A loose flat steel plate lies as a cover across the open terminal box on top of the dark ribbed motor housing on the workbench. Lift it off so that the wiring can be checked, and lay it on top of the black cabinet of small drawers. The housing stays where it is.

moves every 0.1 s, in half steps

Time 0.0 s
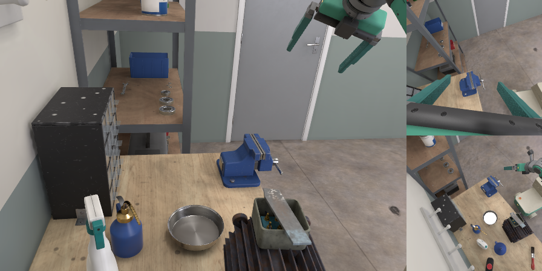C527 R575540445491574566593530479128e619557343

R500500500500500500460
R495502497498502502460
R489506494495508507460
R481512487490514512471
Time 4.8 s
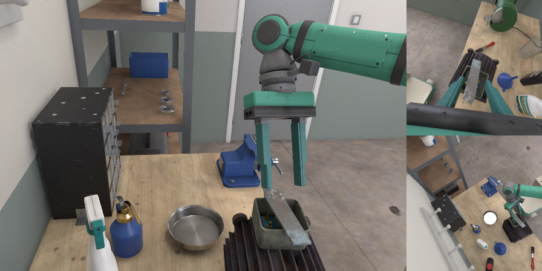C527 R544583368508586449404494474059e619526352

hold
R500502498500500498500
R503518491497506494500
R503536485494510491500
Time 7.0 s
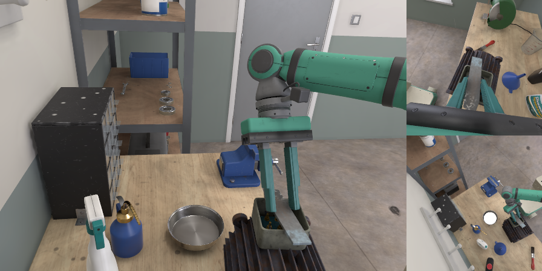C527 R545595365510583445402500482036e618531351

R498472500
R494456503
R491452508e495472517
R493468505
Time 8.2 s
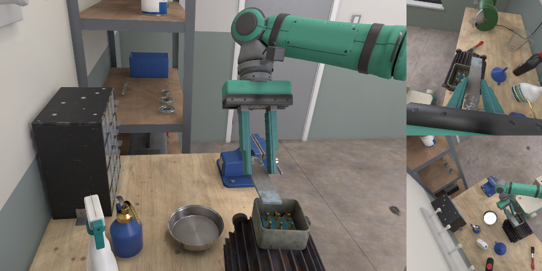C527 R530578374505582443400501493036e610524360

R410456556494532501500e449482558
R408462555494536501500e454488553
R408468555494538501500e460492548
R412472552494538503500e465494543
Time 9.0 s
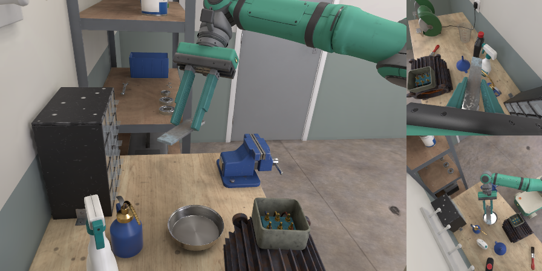C527 R493567396472578444411501546036e593522380

R423490548495538505500e481506522
R423492550495540505500e479518518
R423492550495540505500e473536511
R422496550497540505500
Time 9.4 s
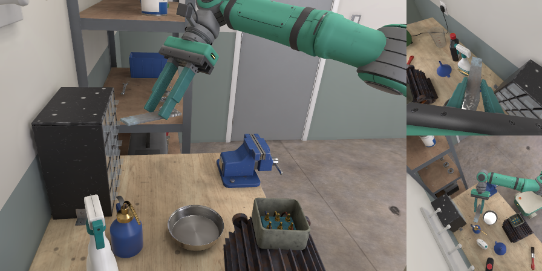C527 R477565407455575452428501569036e588526385

R422496550497538505500
R422496552495538507500e473542517
R420498555497540507500e471548517
R416500555497540507500e474536525
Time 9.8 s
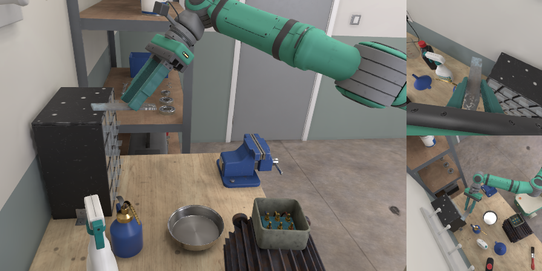C527 R462565416442573463447501585036e581534389

R413496560497540507500e474524535
R409498563497538507500e471524546
R409498563499536506500e469524556
R415500560499532506500
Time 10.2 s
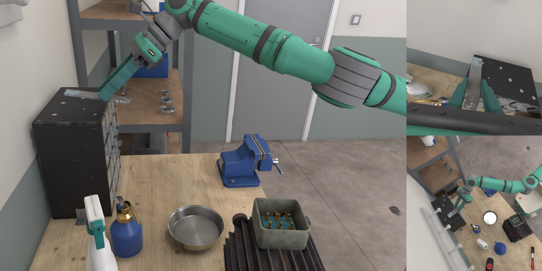C527 R441565431431570482475501597036e575539400

R420500555499526506500
R429504549499520506500
R438510541501516504500
R455518530501512504500
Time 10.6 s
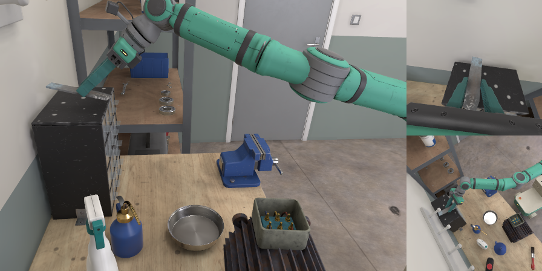C527 R427567441428569492490500599036e568543418

R467526522499508504500
R481530509
R493530505
R498526498
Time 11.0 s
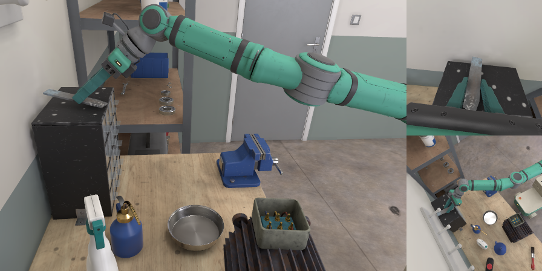C527 R424573443427568493492501600036e567547423

R498522498
R500522500
R500518500500500500500
R500510500502500498500
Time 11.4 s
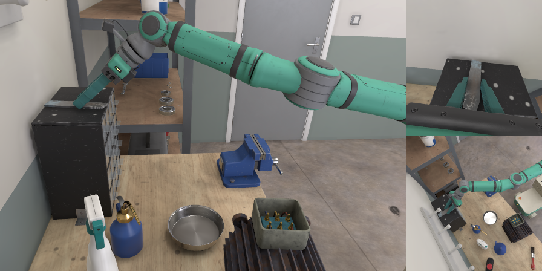C527 R423577443427568494492500600036e567549422

R500506500501500496500
hold
hold
hold
R500504498500500498523
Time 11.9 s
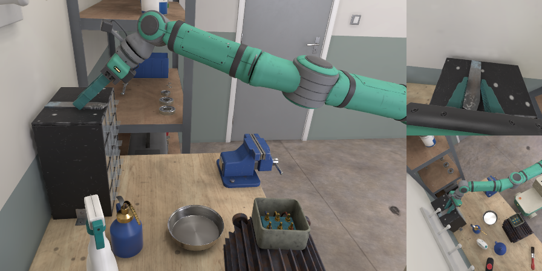C527 R423577443428569494492500600036e566549424

hold
hold
hold
hold
hold
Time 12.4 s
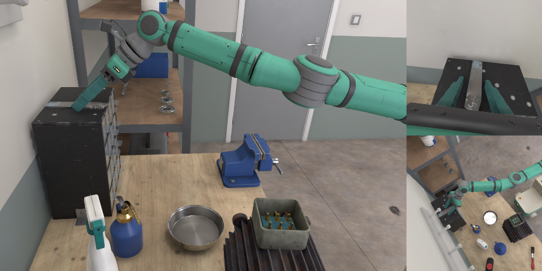C527 R423577442428569494492500600059e566549424

R507484507500500500540
R517462507500500500540
R539438503500500500540e516462451
R559434502500500498529e524456427
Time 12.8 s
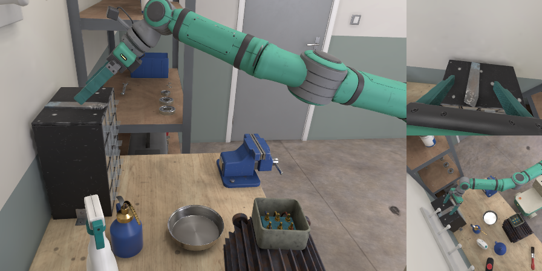C527 R429568444428569494492501600122e568545419

R570438504e527460422
R566450507e527468432
R554464505e522476451
R535478504e515484469
